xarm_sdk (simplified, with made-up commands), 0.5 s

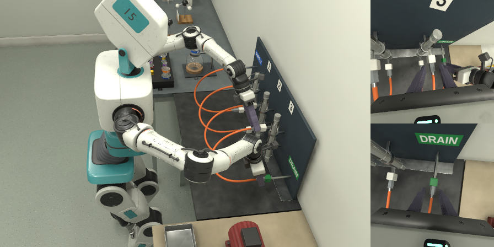R 564 -268 83, 31 13 -94, 0 -99 -14, 44. L 567 -114 233, 31 -41 -86, -1 -90 43, 44. Base. Camera 82 -1235 1300, 12 73 -67, 99 -14 3
right.set_servo_cartesian([564.2, -267.5, 82.8, -171.7, -17.9, -2.8])
right.set_gripper_position(290)
left.set_servo_cartesian([566.7, -113.9, 233.0, 153.2, -16.4, 7.8])
left.set_gripper_position(290)
base.move(0.0, 0.0, 0.0)

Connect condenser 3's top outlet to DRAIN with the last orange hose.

right.set_servo_cartesian([538.4, -273.1, 129.5, -171.7, -17.8, -2.8])
left.set_servo_cartesian([540.2, -99.1, 277.1, 153.2, -16.3, 7.8])
